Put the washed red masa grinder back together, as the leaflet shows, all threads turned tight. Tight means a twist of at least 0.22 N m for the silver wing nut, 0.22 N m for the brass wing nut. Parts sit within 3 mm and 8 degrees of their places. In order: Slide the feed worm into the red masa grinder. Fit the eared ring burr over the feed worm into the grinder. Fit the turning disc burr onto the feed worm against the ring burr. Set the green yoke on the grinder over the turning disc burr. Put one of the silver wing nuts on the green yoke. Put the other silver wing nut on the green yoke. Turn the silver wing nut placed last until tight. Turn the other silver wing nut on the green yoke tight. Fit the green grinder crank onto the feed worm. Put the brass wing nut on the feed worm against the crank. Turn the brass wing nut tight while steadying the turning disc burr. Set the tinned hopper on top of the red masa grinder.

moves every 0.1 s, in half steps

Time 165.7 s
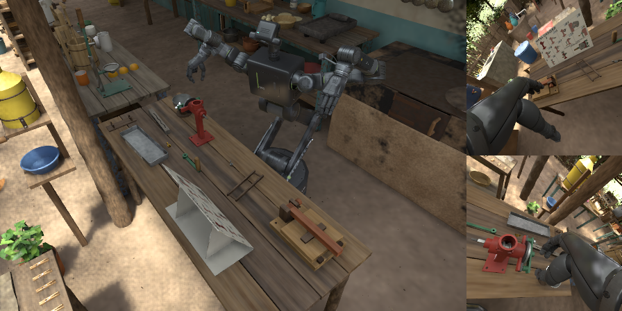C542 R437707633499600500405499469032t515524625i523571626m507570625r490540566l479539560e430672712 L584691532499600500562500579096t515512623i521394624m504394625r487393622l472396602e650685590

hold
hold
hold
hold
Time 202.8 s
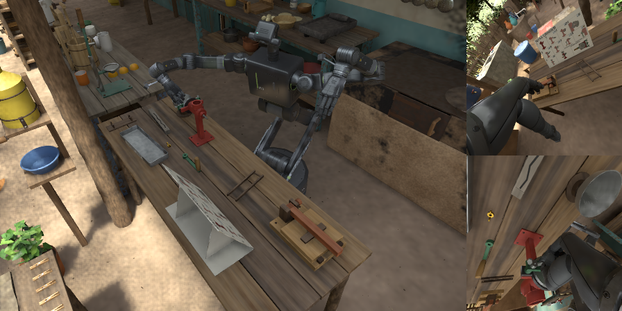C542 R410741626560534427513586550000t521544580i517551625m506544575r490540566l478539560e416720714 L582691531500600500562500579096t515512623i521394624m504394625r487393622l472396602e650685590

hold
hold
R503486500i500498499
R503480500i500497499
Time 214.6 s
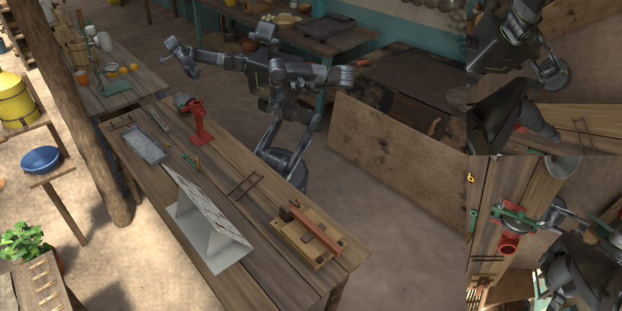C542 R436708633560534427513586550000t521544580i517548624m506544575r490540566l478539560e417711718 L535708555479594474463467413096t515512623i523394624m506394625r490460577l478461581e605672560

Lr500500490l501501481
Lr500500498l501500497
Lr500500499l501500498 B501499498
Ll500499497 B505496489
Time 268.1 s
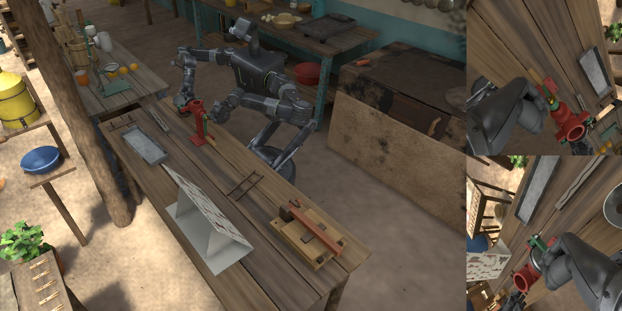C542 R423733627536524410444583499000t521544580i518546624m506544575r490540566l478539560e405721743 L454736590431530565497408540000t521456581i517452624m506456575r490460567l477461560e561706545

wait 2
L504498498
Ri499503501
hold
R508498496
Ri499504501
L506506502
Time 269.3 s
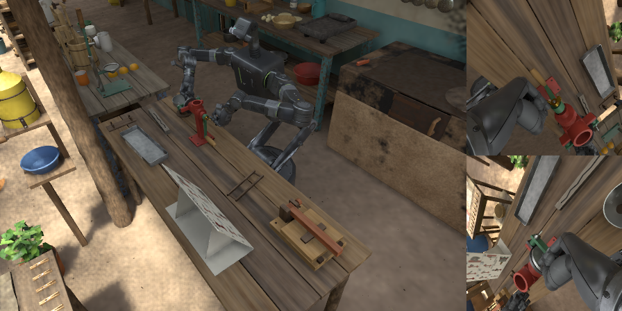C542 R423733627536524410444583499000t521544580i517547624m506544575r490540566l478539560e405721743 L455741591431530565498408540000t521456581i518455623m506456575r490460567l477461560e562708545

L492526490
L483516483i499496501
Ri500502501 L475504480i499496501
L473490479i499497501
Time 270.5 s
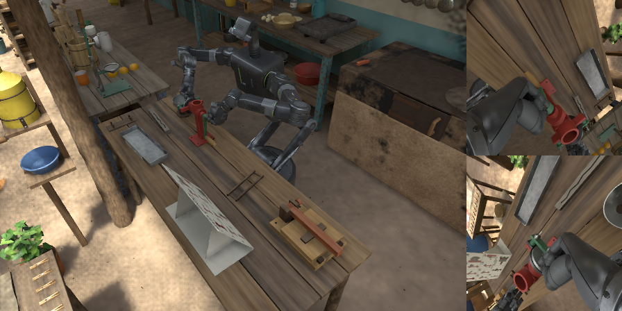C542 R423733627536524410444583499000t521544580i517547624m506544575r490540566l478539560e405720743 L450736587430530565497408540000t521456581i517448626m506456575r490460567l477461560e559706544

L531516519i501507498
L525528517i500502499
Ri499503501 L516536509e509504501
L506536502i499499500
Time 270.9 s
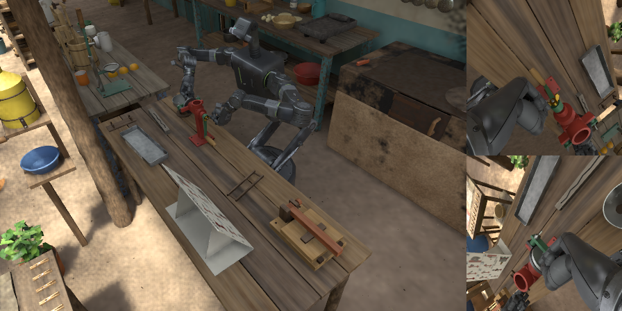C542 R423732627536524410443583499000t521544580i517549625m506544575r490540566l478539560e405720743 L455740591430530565498408540000t521456580i518457623m506456575r490460567l477461560e562708545

L496530492
Ri499503501 L486524485i499497501
L478510480i499496501
L475496480
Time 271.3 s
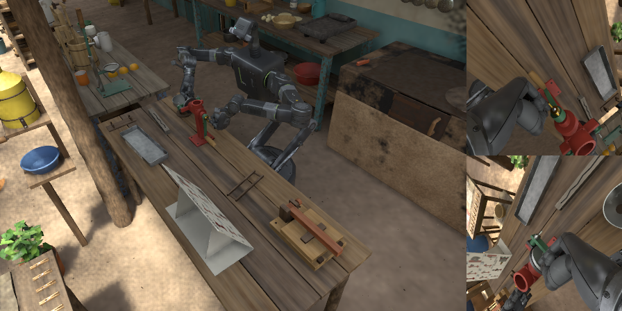C542 R423732627536524410444583499000t521544580i517548625m506544575r490540566l478539560e405720743 L453745589431530566497408540000t521457581i518457623m506456575r490460567l477461560e560709544

L473482479i499496501
L478472482i499495502
L485462487i499495502
L496460495i499495501
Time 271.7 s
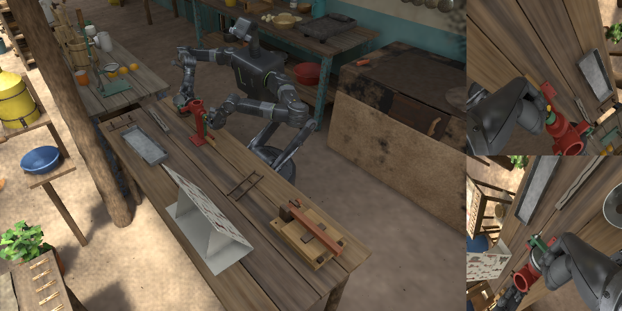C542 R423733627536524410444583499000t521544580i517548625m506544575r490540566l478539560e405720743 L448741586431530566497408539000t521456581i517448626m506456575r490460567l477461560e556707544

L508464503i499500500
L519472511i501505499
L527484517i501509498
L531498519
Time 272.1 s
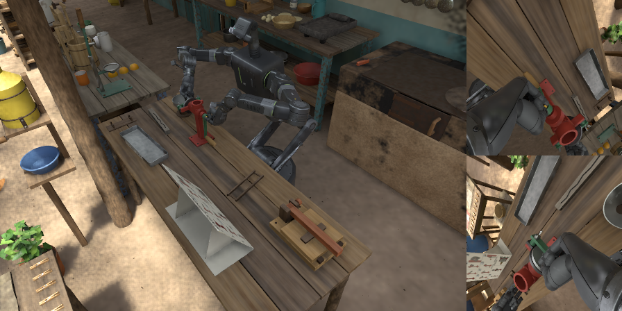C542 R423733627536524410444583499000t521544580i517548624m506544575r490540566l478539560e405720743 L450735587430530565498408540000t521456581i517445627m506456575r490460567l477461560e558706544

L534512524i500508498
L531524519
L521534512
L509536504i500499500
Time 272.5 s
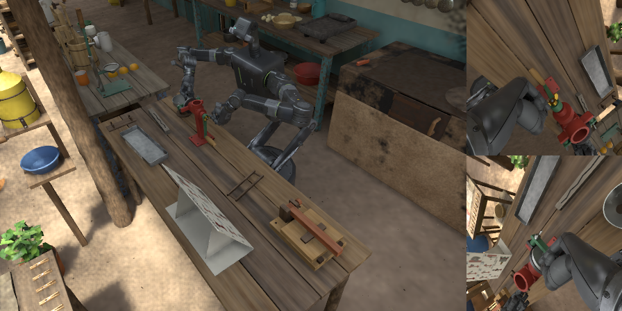C542 R423732627536524410443582499000t521544580i517549625m506544575r490540566l478539560e405720743 L455740591430530565498408540000t521456581i518456623m506456575r490460567l478461560e562708545

L498532496
L488526489e490502498
L480516483i499494503e482496497
L475502480i498493503
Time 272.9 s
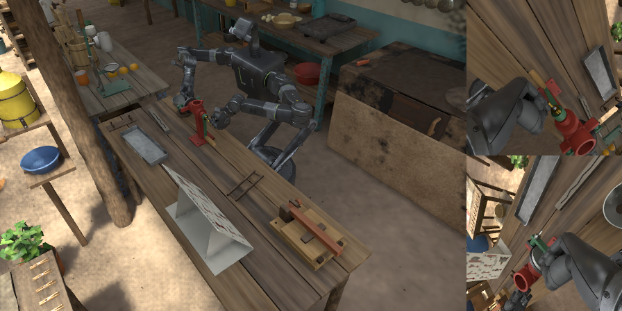C542 R423733627536524410443582499000t521544580i517548625m506544575r490540566l478539560e405721743 L453745590431530566497408540000t521456581i518458622m506456575r490460567l478461560e560709544

Ri500502501 L473490479
L477476481i498493502
L484466484i499494501
Ri499501500 L492460490
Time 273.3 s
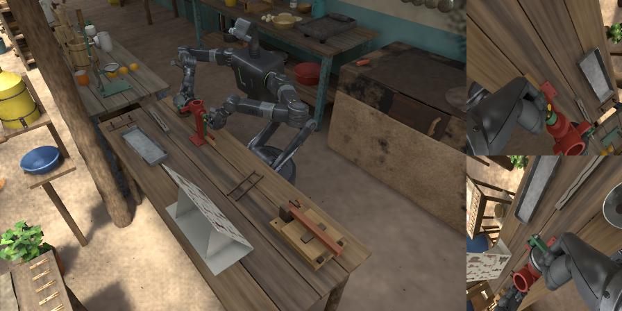C542 R423733627536524410444583499000t521544580i517548625m506544575r490540566l478539560e405721743 L449743587431531566497408540000t521456581i517450625m506456575r490460567l478461560e556708544

L501460498i499498500
Ri499502501 L513470509
Ri499504501 L523478516i499500500
L529492518
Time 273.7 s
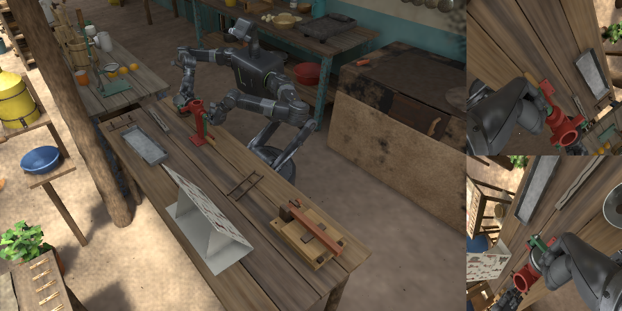C542 R423733627536524410444583499000t521544580i517548625m506544575r490540566l478539560e405721743 L450736588431530565497408540000t521456581i517448626m506456575r490460567l478461560e557706544

L532506520i500502499
Ri499506502 L529520518i500503499
L524530514i500502499
Ri499505501 L515536506
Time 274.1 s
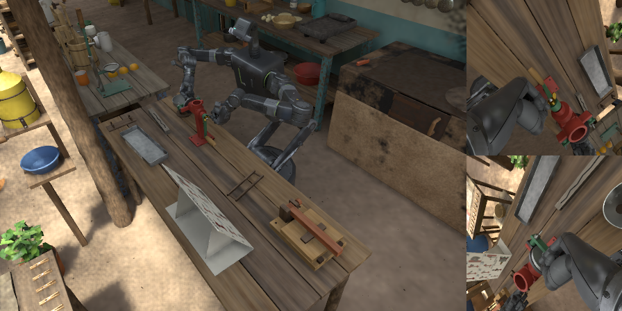C542 R423732627536524410444583499000t521544580i517551625m506544575r490540566l478539560e405721743 L455739591430530565498408540000t521456580i518455624m506456575r490460567l478461560e561708545

Ri500501500 L503534500
L491530491i499494502
Ri500498500 L483520486i498493502e487496498
Ri500497500 L478508480e478494499
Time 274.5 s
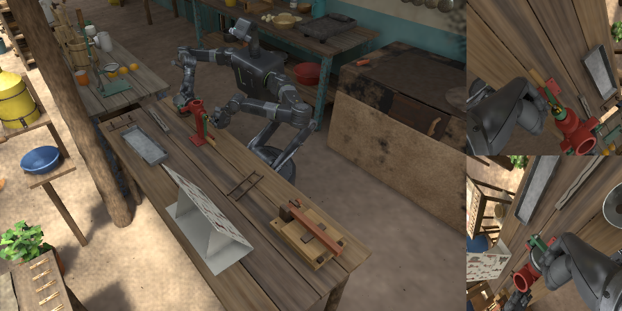C542 R423733627536524410444583499000t521544580i517550625m506544575r490540566l478539560e405721743 L453745590431530566497408539000t521456580i518455623m506456575r490460567l478461560e560709544

L474492477i499496501
L476482478i499495501
Ri500497499 L481470482
L488462489i499495502
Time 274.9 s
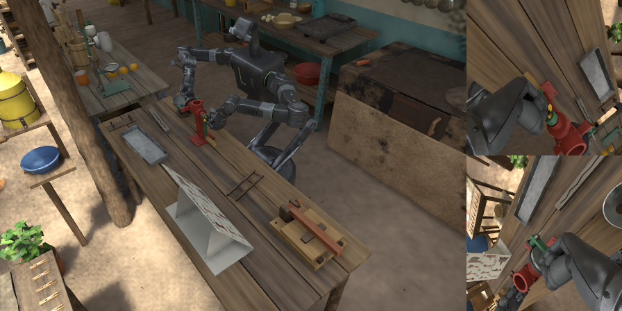C542 R423733627536524410444583500000t521544580i517549625m506544575r490540566l478539560e405721743 L448743587431531566497408540000t521456581i517451625m506456575r490460567l478461560e556708544

Ri501496498 L498460496i499496501
L511466505
Ri501495498 L521472512i500501500
L525486517i500502499
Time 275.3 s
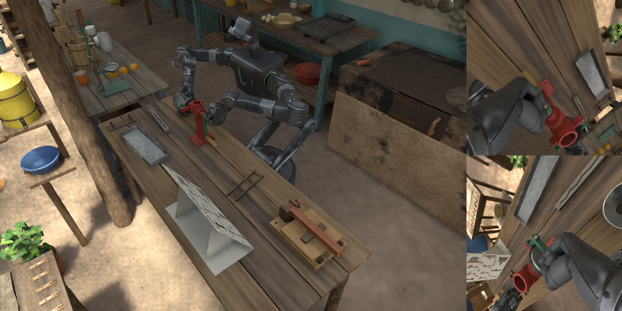C542 R423733627536524410444583500000t521544580i517549624m506544575r490540566l478539560e405720743 L449736587431530565497408540000t521456581i516447626m506456575r490460567l478461560e557706544

Ri501494498 L524498514i500503499
Ri501492497 L519504511i500505499
Ri501491496
L508502503
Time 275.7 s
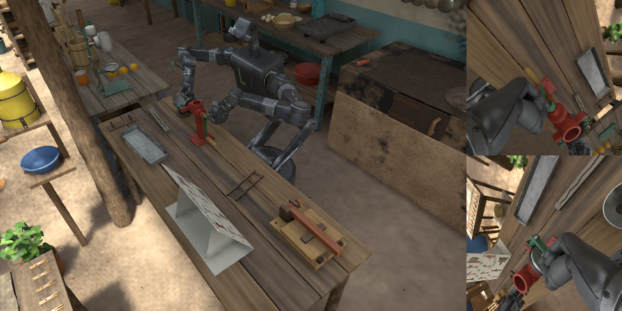C542 R423733627536524410444583500000t521544580i517547624m506544575r490540566l478539560e405720743 L452736589430530565498408540000t521456581i517452625m506456575r490460567l478461560e559706544

Ri502491496 Li500501500
hold
Ri501492497
Ri501492497 L504502501
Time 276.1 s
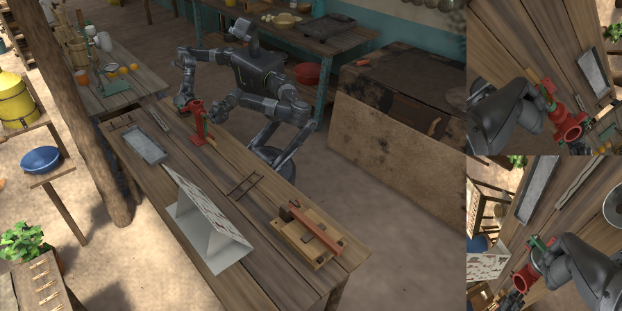C542 R423733627536524410444583500000t521544580i518543623m506544575r490540566l478539560e405720743 L452736589430530565498408540000t521456581i517454624m506456575r490460567l478461560e559706545

Ri501492496 L509506504
Ri501494497 L516510509
L514510508
Ri499498499
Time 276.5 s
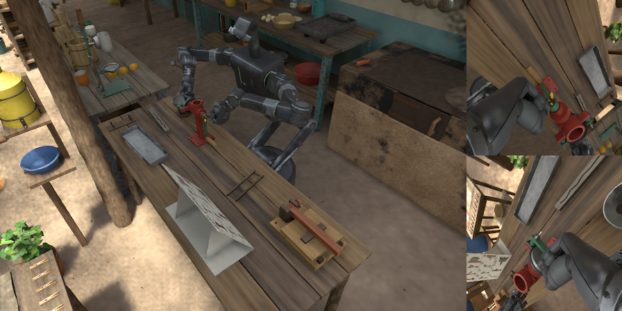C542 R423733627536524410444583499000t521544580i519539621m506544575r490540566l478539560e405720743 L453737591430530565498408540000t521456581i518456623m506456575r490460567l478461560e560707545

Ri500499499 L506502502i499495502
Li499494502
Ri499500500
Ri499501500 Li499494502
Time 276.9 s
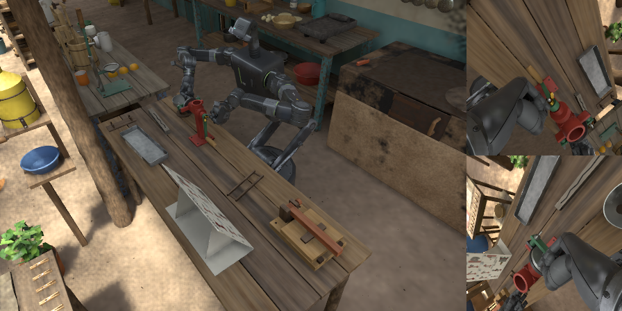C542 R423733627536524410444583499000t521544580i519540621m506544575r490540566l478539560e405720743 L453737591430530565498408540000t521456581i518455624m506456575r490460567l478461560e560707545

L507504500
L510510502i498494502
L511516505i498493502
Li498492502
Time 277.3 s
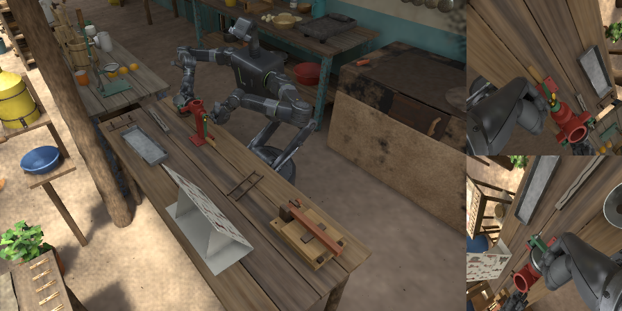C542 R423733627536524410444583499000t521544580i519540621m506544575r490540566l478539560e405720743 L454738591430530565498408540000t521456581i518456623m506456575r490460567l478461560e561707545

Ri499500500 Li498490503
Ri500499500 Li498492503
hold
Ri500499500 Li498489503
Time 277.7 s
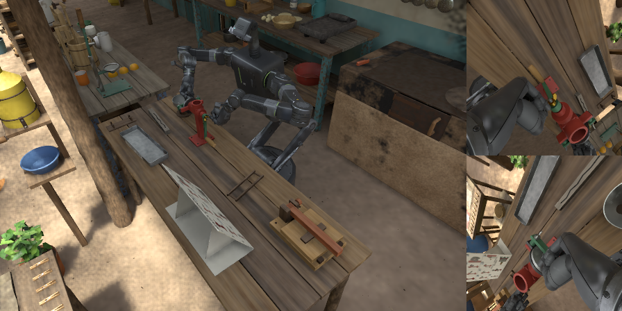C542 R423733627536524410444583499000t521544580i519540621m506544575r490540566l478539560e405721743 L454739591430530565498408540000t521456581i518457623m506456575r490460567l478461560e561707545

Li498490503
R506498499 L504502501i497489504
R500498507 L502496497
R494498513 L503490492i497489504
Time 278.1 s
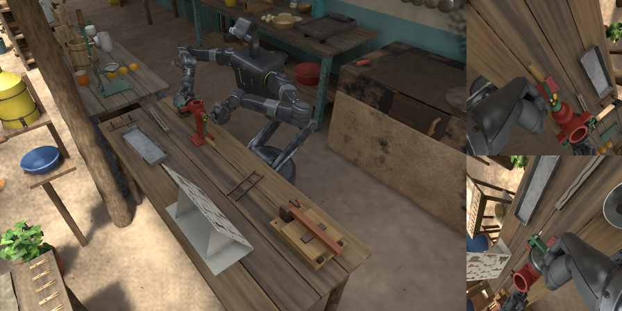C542 R423733627537524410444583499000t521544580i519539621m506544575r490540566l478539560e406721744 L454738591431530565498408540000t521456581i518454624m506456575r490460567l478461560e561707545

R493498510i499503501 L505490486
R497498505i499506503 L511492478i498492502
Ri499507503 L517498465
Ri499505502 L522498462
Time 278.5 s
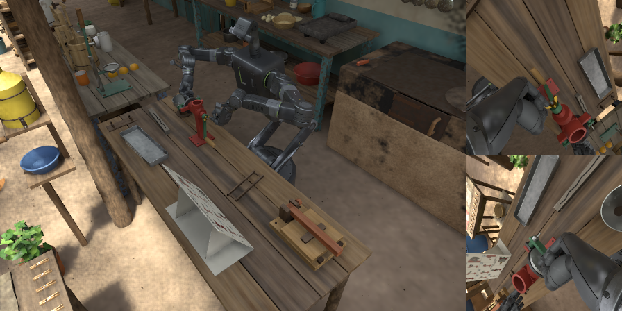C542 R422733628537524410444583499000t521544580i518544623m506544575r490540566l478539560e406721746 L455737587431530565497408539000t521456581i516447626m506456575r490460567l478461560e564708545

L524498466i500504499
L520498475i501506498
L511498488i501506498
hold
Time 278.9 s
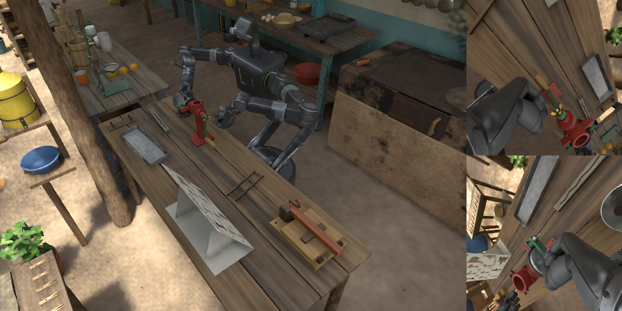C542 R422733628537524410444583499000t521544580i517546624m506544575r490540566l478539560e406721746 L460737581431530565497408539000t521456581i517451625m506456575r490460567l478461560e569710546

L500498503
hold
hold
hold
R505498503 L499498504
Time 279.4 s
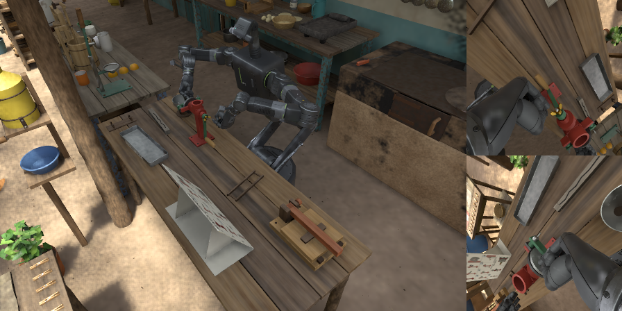C542 R422733628537524410444583499000t521544580i517546624m506544575r490540566l478539560e406721746 L460737581431530565497408539000t521456581i517452624m506456575r490460567l478461560e569710546

hold
hold
hold
L500518490495500497500e496494499
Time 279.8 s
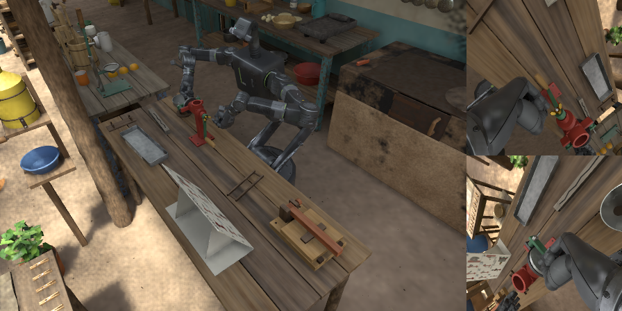C542 R422733629537524410444583499000t521544580i517546624m506544575r490540566l478539560e406721746 L459737581431530565497408540000t521456581i517452624m506456575r490460567l478461560e569710546

L497542476489500492500
L495570462480500486500
L493592451475500483500
L491602447472500480500
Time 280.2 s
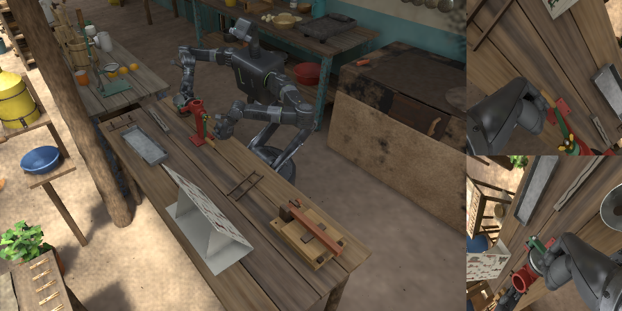C542 R422733629537524410444583499000t521544580i517546624m506544575r490540566l478539560e406721746 L458754572435547560488416552000t521456581i517452624m506456575r490460567l478461560e565710545

L488604450472498480500
L482584477479498485500e449504493
L476562510487500491500e447500495
R500498503499500502500 L477536533493500495500
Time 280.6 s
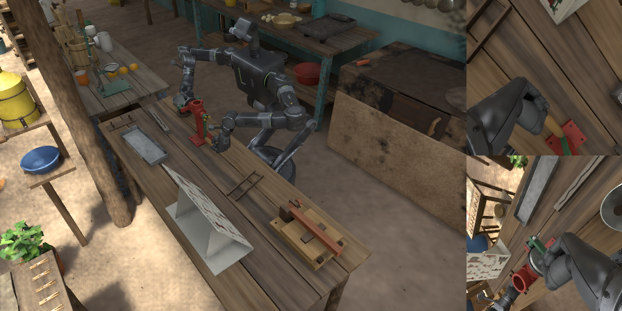C542 R422733628537524410444583499000t521544580i517546624m506544575r490540566l478539560e406721746 L454771569440560553480425563000t521456581i517452624m506456575r490460567l478461560e555712544

L484522540
L496512534
L509504521
L519500515i499497501
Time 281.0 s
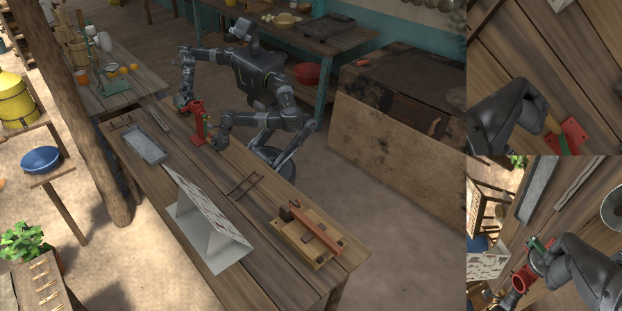C542 R422733629536524410443582499000t521544580i517546624m506544575r490540566l478539560e407721746 L453774574440561553480425563000t521456581i517452624m506456575r490460567l478461560e551713543

L520500514i500501500
L513500509i500498501
R502498501 Li500500501
Li500502499
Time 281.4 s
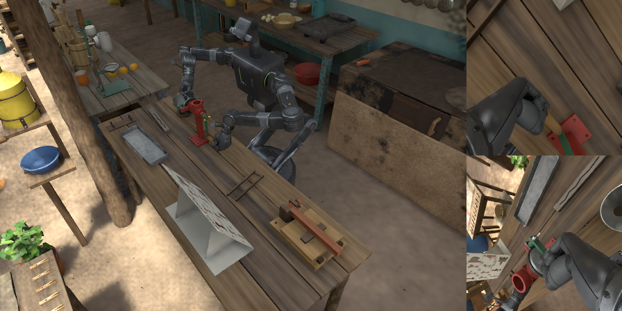C542 R422733629536524410443582499000t521544580i517546624m506544575r490540566l478539560e407720746 L456774576440560553480425563000t521456581i517450625m506456575r490460567l478461560e553713543

hold
R499498504 Li500503499
R488498521
R475498539 Li500503499
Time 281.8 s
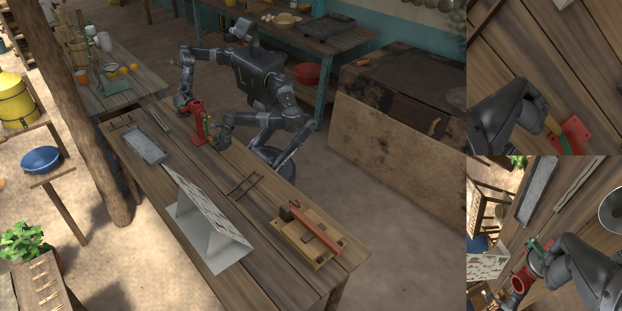C542 R421733630536524410443582499000t521544580i517546624m506544575r490540566l478539560e407720748 L456774576440560553480425563000t521456581i517453624m506456575r490460567l478461560e553713543

R470498547 Li500502500
R470498543501500498500 Li500502500
R482498526 Li500501500
Li500499500
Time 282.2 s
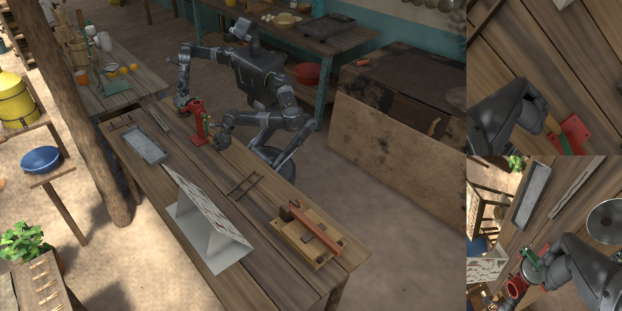C542 R415733638537524410444583499000t521544580i517546624m506544575r490540566l478539560e412720757 L455774576440560553480425563000t521456581i518454624m506456575r490460567l478461560e553713543

Li500498501
hold
Ri500502501
Rt499501507i498515503m500501504r500500501
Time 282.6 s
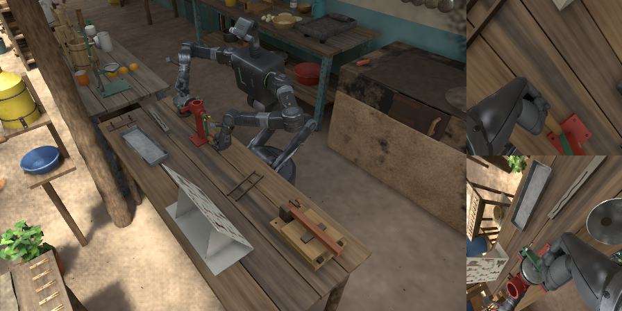C542 R415733638537524410444583499000t521544581i517548625m506544575r490540566l478539560e412720757 L455774576440560553480425563000t521456581i518453624m506456575r490460567l478461560e552713543

Rt496488531i496542503m499510521r499502515l500499506
Rt496460541i501568491m498544539r497525542l498507529
Rt496431523i501563481m498577529r496561546l494542544
Rt497435499i505540481m499574508r497586519l491579521
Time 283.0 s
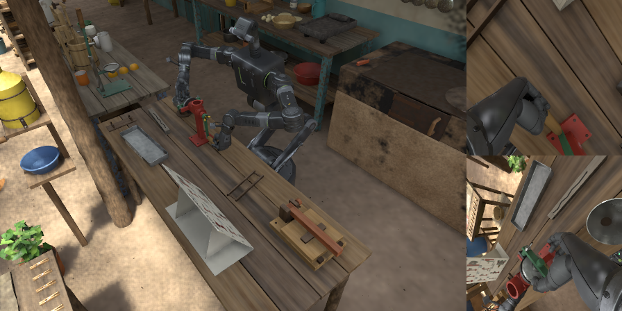C542 R415733638536524410444583499096t516492622i517619615m504603617r487582616l474562603e412720757 L455774576440560553480425563000t521456581i518453624m506456575r490460567l478461560e552713543

Rt498458485r500565496l493573496
Rt499483488i504506495l498541482
Rt500495495r501509494l501512489
R500498503502500501500t501502502i501496503m500497503r501497503l502502498 L501498498
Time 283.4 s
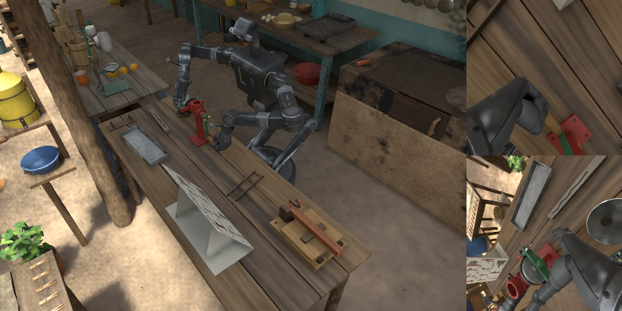C542 R415733638536524410444583499096t515465608i521629607m504630608r487630605l471621589e412720757 L455774576440560553480425563000t521456581i518453624m506456575r490460567l478461560e552713543

R498500510508498506500t500505504m500495504 L497498490
R495502521519498511500i500496504m500495505 L497494481499498502500
R490504535531498519500i500501500m500499500r500498501 L509486467
R486506544540496523500t500509505i500497501m500498500 L525472457
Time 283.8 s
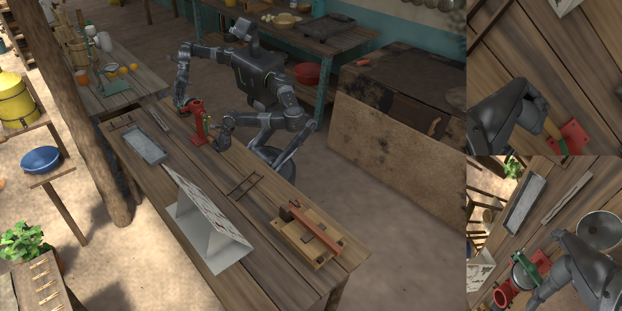C542 R413735644534542416436576512096t515470612i521626611m504625612r488625610l471621589e411718756 L456773570440560552480425563000t521456581i518453624m506456575r490460567l478461560e554713543

R483508552547494528500t500500501i500499501m500499501 L538446463
R484510555553494530500t500503502i500496503m500497502 L543420477
R483512556554494531500t500508504i500493504m500496502 L545398492
R481514555555492529500t500498499i500499500m500501500e485474470 L547382503e545472509
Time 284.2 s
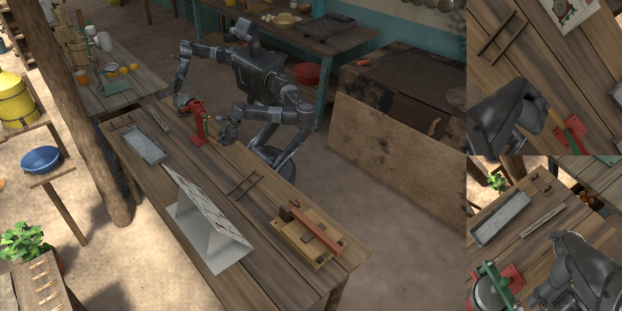C542 R409739656525576440421552532096t515477616i521619615m504622614r488625609l471621589e409714752 L465755566439560552480425563000t521456581i518453624m506456575r490460567l478461560e566710545

R481514555554492528500t500494497i500503498e487474466 L548376509e539468510
R482514553555492526500e488472472 L546376511
R485516553557490527500e492458473 L546372511
R485518553555490526500e498446474 L548376509
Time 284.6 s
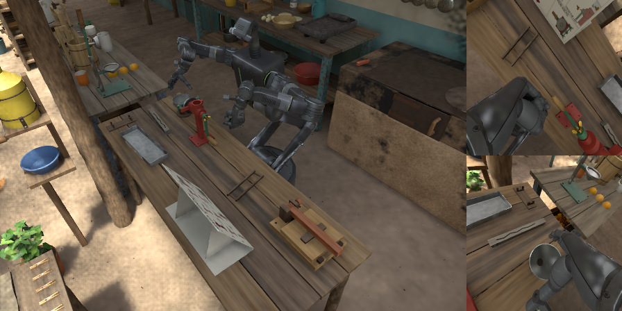C542 R404742667512595471412524541096t515469612i521623612m504625613r488625609l471621589e407707746 L474732568439560552480425563000t521456581i518453624m506456575r490460567l478461560e573704548

R487528547548492522500e499454480 L543386508
R487540540542494517500e498466482 L539398508
R493546524525496510500e498480486 L527422507e498480503
R498542510509498504500e499490492 L517448504
